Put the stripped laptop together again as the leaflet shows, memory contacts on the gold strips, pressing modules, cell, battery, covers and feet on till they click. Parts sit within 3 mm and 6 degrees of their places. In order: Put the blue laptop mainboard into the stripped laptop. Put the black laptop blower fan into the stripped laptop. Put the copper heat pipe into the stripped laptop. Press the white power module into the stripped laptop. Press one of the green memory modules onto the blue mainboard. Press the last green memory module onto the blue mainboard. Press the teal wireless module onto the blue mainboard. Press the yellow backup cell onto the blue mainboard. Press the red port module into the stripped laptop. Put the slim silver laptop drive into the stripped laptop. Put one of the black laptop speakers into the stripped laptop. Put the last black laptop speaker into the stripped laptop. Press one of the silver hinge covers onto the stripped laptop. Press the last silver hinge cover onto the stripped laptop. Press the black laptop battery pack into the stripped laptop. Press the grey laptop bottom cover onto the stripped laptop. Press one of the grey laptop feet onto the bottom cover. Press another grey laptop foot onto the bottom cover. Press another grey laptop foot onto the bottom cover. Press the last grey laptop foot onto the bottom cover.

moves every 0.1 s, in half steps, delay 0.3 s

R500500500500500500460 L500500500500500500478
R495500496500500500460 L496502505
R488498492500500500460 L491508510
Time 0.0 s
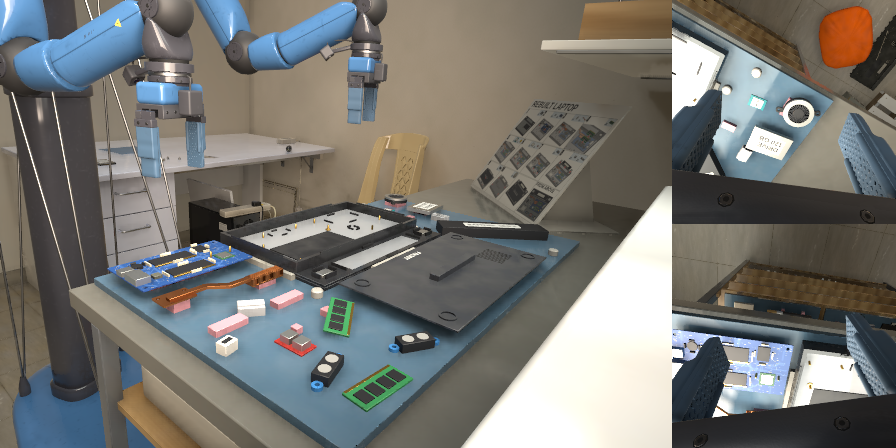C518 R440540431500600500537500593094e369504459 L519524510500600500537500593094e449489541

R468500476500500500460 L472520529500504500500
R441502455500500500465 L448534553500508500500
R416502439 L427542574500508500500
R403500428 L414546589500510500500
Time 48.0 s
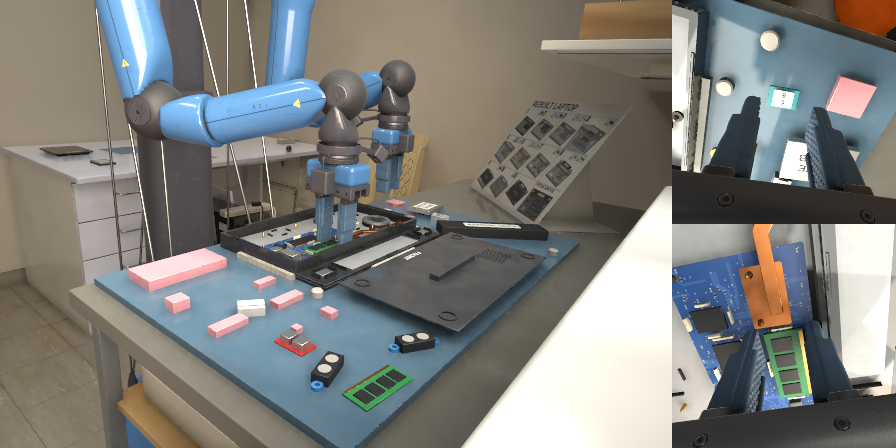C518 R505566428500600500575500434034e428519448 L535559496500600500558500581038e471519540

R514494414
R518500386500502500500
R521500369500504500500
R521500364
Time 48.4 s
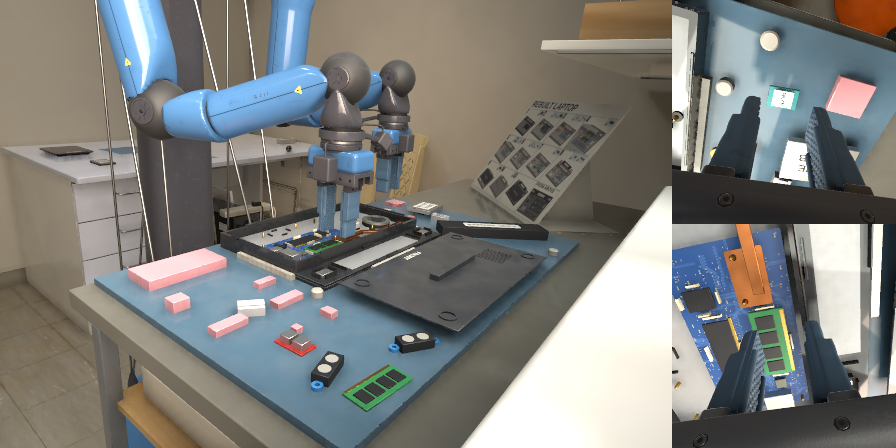C518 R506561422500600500575500434034e431518445 L535559496500600500558500581038e471519540

R521498364498502499500
R521498364498504499500
R521498364
R523498365498502499500
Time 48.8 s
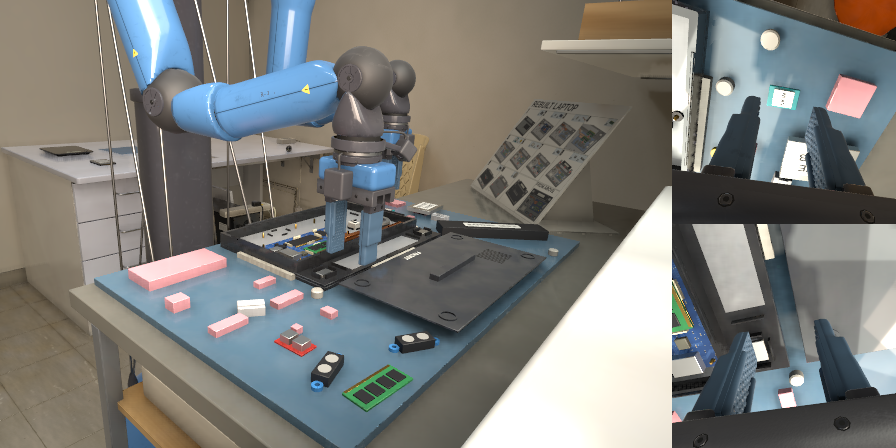C518 R511561395500600501574501432048e442513434 L535559496500600500558500581038e471519540

R521498377498502499500
R517498396498502499500
R512500418498502499500
R510498447498502499500
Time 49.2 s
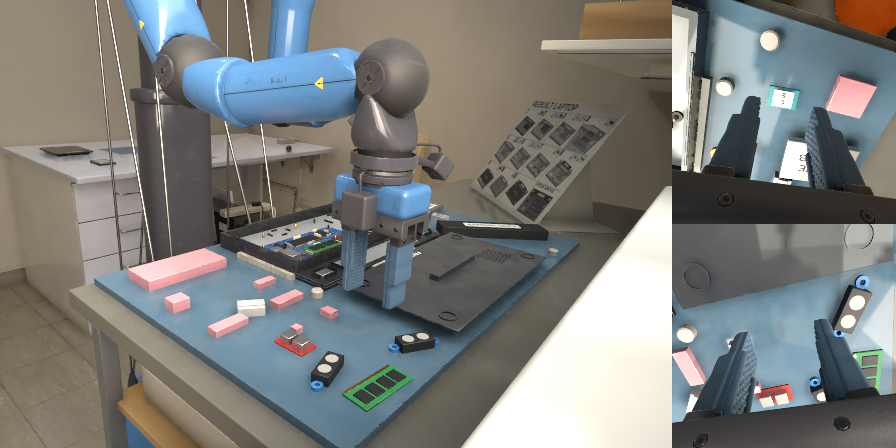C518 R516561365500600501572501431048e454500416 L535559496500600500558500581038e471519540

R506498473
R503498490
hold
hold
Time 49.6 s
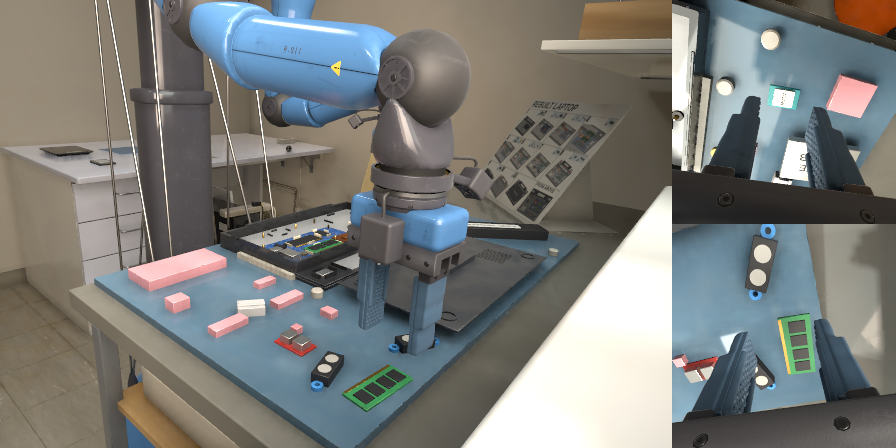C518 R519561346500600501571501430048e463483401 L535559496500600500558500581038e471519540

hold
R500500500500502500492
R501502498
R501502498500504500500
hold
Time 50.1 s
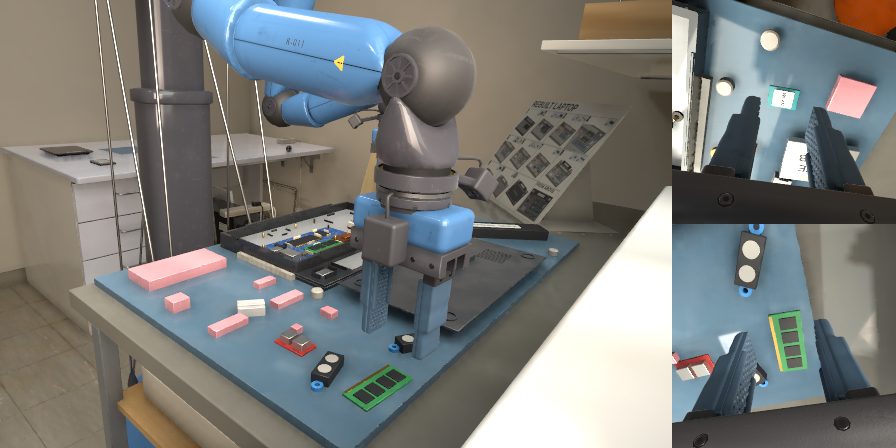C518 R519560345500600500571500430048e464481399 L535559496500600500558500581038e471519540

R500502500
hold
hold
hold
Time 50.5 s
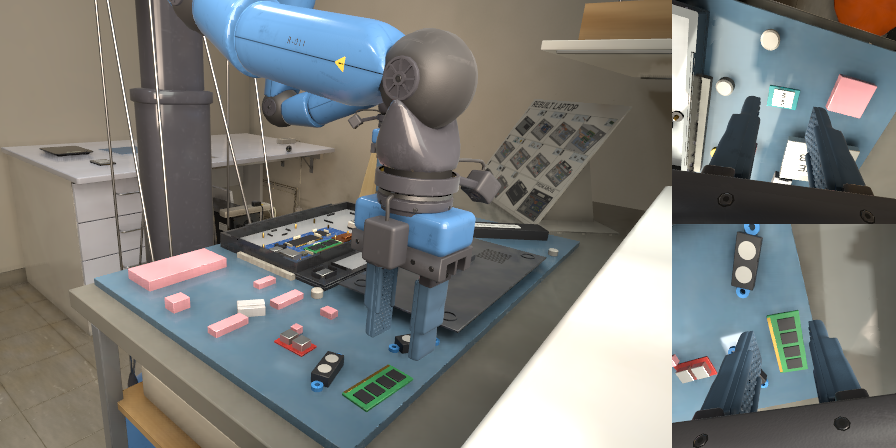C518 R519561345500600500569500428040e464480399 L535559496500600500558500581038e471519540

hold
R500504500e499506502 L500504500
R500518500e499520502 L500518500e500518500
R500532500e499536502 L500532500e500532500
R500540500e499542502 L500538500e500540500
R500536500e500538500 L500534500e500538500
